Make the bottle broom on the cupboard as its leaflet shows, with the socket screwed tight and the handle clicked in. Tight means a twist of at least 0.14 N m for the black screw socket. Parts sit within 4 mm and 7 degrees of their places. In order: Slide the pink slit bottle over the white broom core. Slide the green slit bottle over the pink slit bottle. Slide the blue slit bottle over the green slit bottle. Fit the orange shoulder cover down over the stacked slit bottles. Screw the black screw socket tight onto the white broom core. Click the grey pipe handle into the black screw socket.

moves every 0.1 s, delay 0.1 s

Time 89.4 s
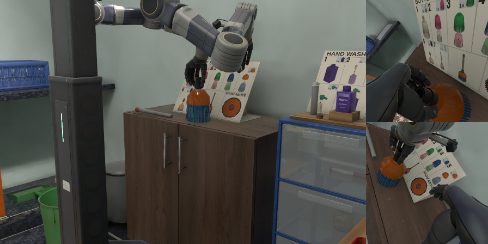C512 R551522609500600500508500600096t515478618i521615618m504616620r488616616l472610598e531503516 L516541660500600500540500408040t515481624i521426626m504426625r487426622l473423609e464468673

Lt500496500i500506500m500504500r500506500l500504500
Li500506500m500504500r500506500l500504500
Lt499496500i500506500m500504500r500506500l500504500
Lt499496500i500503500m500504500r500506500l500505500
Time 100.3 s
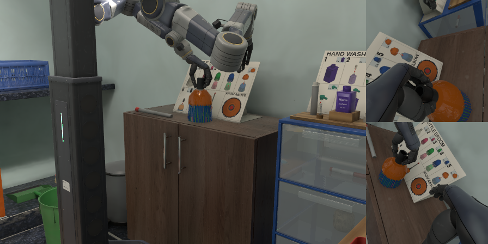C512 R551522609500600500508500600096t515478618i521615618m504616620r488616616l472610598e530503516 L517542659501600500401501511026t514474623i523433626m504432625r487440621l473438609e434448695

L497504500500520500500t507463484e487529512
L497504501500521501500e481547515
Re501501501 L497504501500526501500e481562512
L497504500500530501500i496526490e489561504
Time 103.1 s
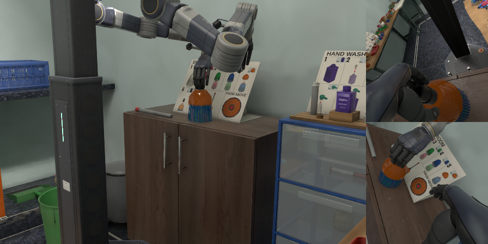C512 R551522609500600500508500600096t515478618i521615618m504616620r488616616l472610598e530503516 L517542661500600501519499598054t516488624i520418625m504419625r487422622l472418610e448480688

L498498498499447499500i501501500
L499499497499448499500e454500523
L499499498499450499500
L499498498499457499500e475476513
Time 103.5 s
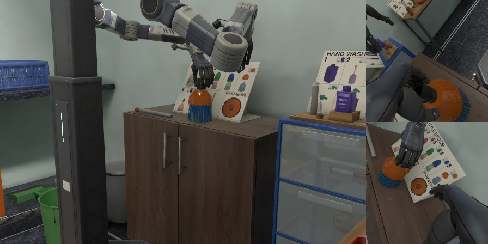C512 R551522609500600500508500600096t515478618i521615618m504616620r488616616l472610598e530503516 L517542660500600500444500583053t515487624i521419625m504419626r487419621l472417609e428479699

L499499498499465500500
L499500499500469500500
L499500499500471500500e505462499
L499499499500473499500e513457494
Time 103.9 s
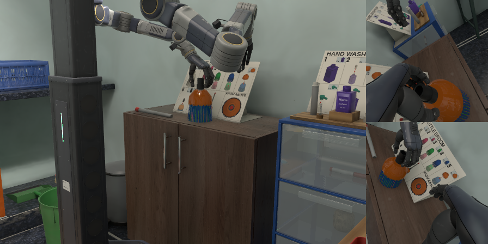C512 R551522609500600500508500600096t515478618i521615618m504616620r488616616l472610598e530503516 L517542660500600500412500547053t515487625i521419625m504419626r487419621l472417609e425469701

L499499499500475499500e515463491
L499500498499476500500
L499500498499475500500
L499499499499469500500e509511498
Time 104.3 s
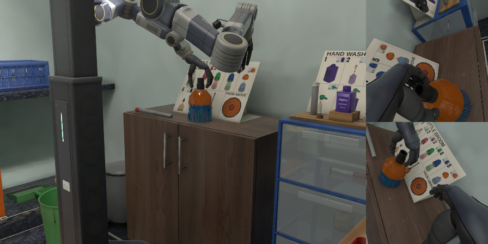C512 R552522609500600500508500600096t515478618i521615618m504616620r488616616l472610598e530503516 L517542659500600500400500507053t515487625i521419625m504419626r487419621l472417609e431455698

L500499500500464500500
L501499501500459500500e523516491
L501500500500453500500
L501500500500448500500e539515478
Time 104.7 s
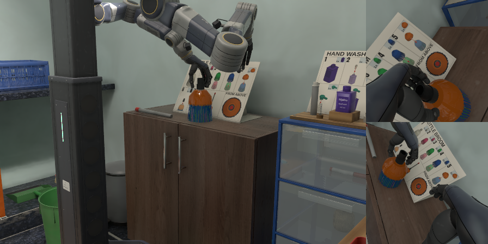C512 R551522609500600500508500600096t515478618i521615618m504616620r488616616l472610598e530503516 L517542660500600499408500460053t515487625i521419625m504419626r487419621l472417609e436460696

L500499500500447500500
L499499500500447501500e539513470
L498501501500447501500
L499500501500447501500
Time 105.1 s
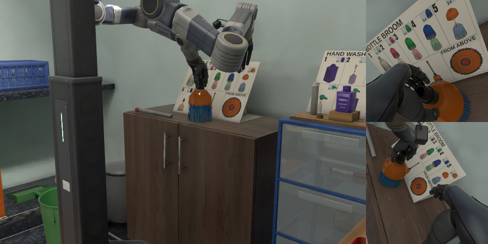C512 R552522609500600500508500600096t515478618i521615618m504616620r488616616l472610598e530503516 L518542660501600499472500404053t515487625i521419625m504419626r487419621l472417609e456468683

L498500500500448501500e525517470
L497500500500458501500
L498500500500478501500
L498500500
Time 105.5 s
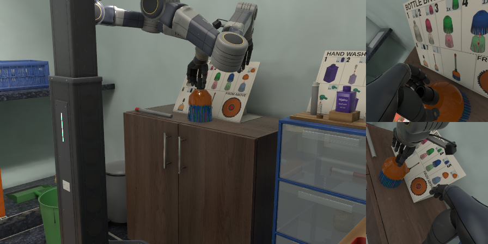C512 R552522609500600500508500600096t515478618i521615618m504616620r488616616l472610598e530503516 L518542660500600500538500408053t515487625i521419625m504419626r487419621l472417609e463474673

hold
hold
Lt500495500i500505500m500505500r500505500l500505500
L500500500
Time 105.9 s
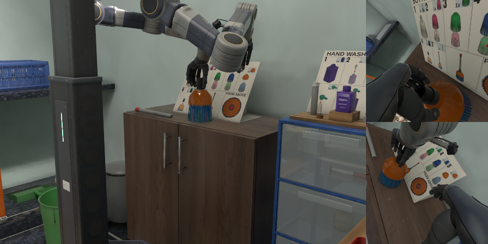C512 R551522609500600500508500600096t515478618i521615618m504616620r488616616l472610598e530503516 L518542660500600500540500408053t515487625i521419625m504419626r487419622l472417609e464474673

Lt500495500i500505500m500505500r500505500l500505500
Lt500496500i500505500m500505500r500505500l500505500
L498499500t500496500i500505500m500505500r500505500l500505500
Lt500496500i500505500m500506500r500505500l500505500
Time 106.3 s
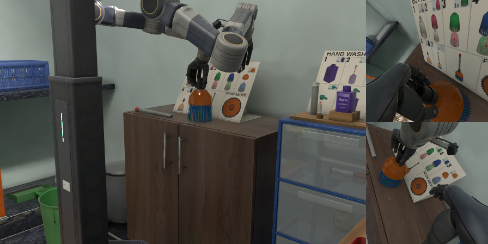C512 R552522609500600500508500600096t515478618i521615618m504616620r488616616l472610598e530503516 L518542660500600500540500408040t515481625i521426625m504426626r487426622l472424609e464474673

Lt500496500i500505500m500506500r500505500l500505500
Lt500495500i500505500m500506500r500505500l500505500
Lt500495500i500505500m500506500r500505500l500505500
Lt500498500i500501500m500501500r500506500l500506500
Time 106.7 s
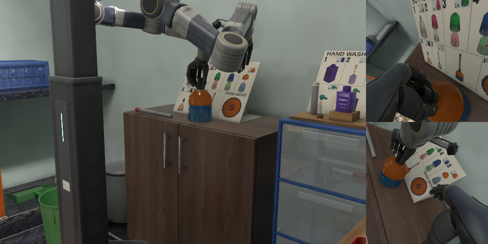C512 R551522609500600500508500600096t515478618i521615618m504616620r488616616l472610598e530503516 L518542660500600500540500408031t516478625i521432626m504432626r487432622l472431609e464474673

Lt501483496i500508498m500504498
Lt503468489i499515495m500508496
Lt504458482i499521492m500512495
Lt503464485i499520493
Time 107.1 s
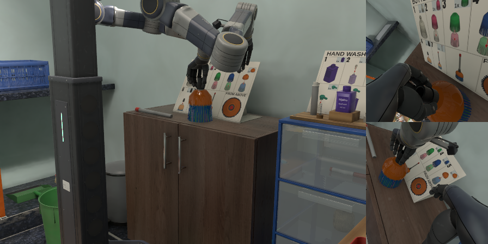C512 R552522609500600500508500600096t515478618i521615618m504616620r488616616l472610598e530503516 L518542660500600500540500408028t516475624i521432626m504432626r487437622l472436609e464474673

L498502500t502472490i499519494r500502500l501502500
L498504500500504500500t502473491
L498504500500522500500t502471489e492495511
L498504500500541500500t502466487i499521493m502513496e485487521
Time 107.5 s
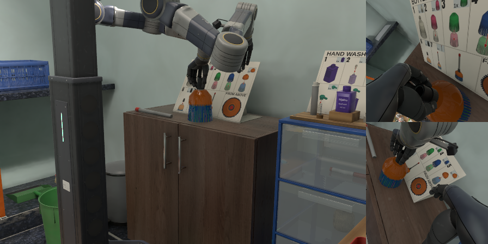C512 R551522609500600500508500600096t515478618i521615618m504616620r488616616l472610598e530503516 L518542660500600500538500407027t516474624i521432625m503433625r487439622l473437609e464474673

L498504500499551500500t503463484i499523492m502514495e476484529
L498504500499553500500t503461483i499524492m502515495e472484530
L498504500500553500500e468487530
L497504499500553500500e465487528
